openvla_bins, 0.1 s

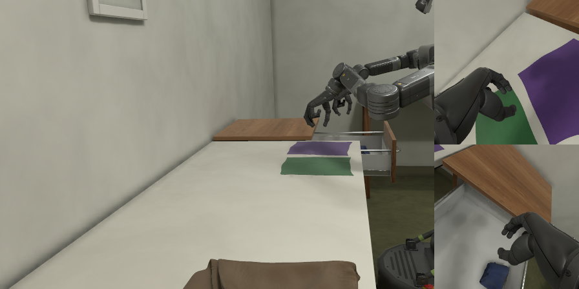R 666 -168 2254, 17 97 18, -94 10 34, 29, tips 15 25 124, 23 69 125, 6 69 125, -10 40 66, -22 39 60. L 409 -85 1732, 7 97 21, 95 0 -32, 32, tips 15 -21 124, 24 -67 125, 6 -69 125, -10 -40 65, -21 -39 59. Base. Camera 1227, -7 -97 -21

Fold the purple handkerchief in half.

119 129 115 128 129 130 62 128 133 127 128 125 127 128 125 127 128 128 127 128 128 127 128 129 130 128 129 128 70 128 123 127 128 130 127 128 130 127 128 128 127 128 128 127 128 128 128
